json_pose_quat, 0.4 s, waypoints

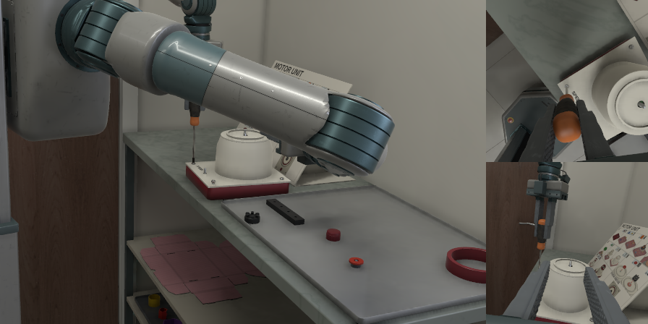R 520 -137 198, 19 98 -5, 98 -19 0, 50. L 492 160 196, 0 -1 -100, 77 -63 0, 29. Base. Camera -430 -1273 554, 58 76 -28, 81 -59 5
{"right": {"position": [0.520, -0.137, 0.198], "rotation": [0.437, -0.560, -0.460, -0.532], "gripper": 0.050}, "left": {"position": [0.492, 0.160, 0.196], "rotation": [0.004, 0.904, 0.428, -0.002], "gripper": 0.029}, "base": [0.000, 0.000, 0.000]}

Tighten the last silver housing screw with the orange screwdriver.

{"left": {"position": [0.492, 0.160, 0.204], "rotation": [0.004, 0.908, 0.419, -0.002], "gripper": 0.019}}
